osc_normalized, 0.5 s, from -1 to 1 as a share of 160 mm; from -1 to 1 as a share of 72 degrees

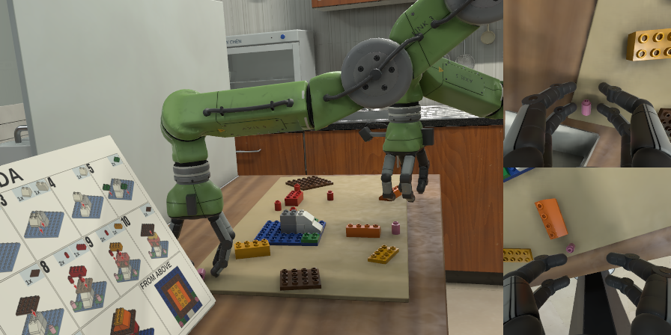R 315 -41 74, 0 0 -100, -21 -98 0, 51, tips 18 -34 133, 18 34 133, -18 34 133, -18 -34 133. L 633 235 24, 0 0 -100, -95 -32 0, 31, tips 19 24 147, 18 -24 146, -18 -24 147, -18 24 147. Base. Camera 234 1015 366, 35 -92 -20, -94 -34 -8

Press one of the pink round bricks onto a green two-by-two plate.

[0.000, 0.000, 0.000, 0.000, 0.000, 0.000, 0.18, 0.000, 0.000, 0.000, 0.000, 0.000, 0.000, 0.000, 0.000, 0.000, 0.000, 0.000, 0.000, 0.006, -0.001, -0.009, 0.000, 0.000, 0.000, 0.84, 0.000, -0.056, 0.001, 0.000, 0.074, 0.000, 0.000, 0.055, 0.000, 0.000, -0.054, 0.001, 0.000, 0.000, 0.000]
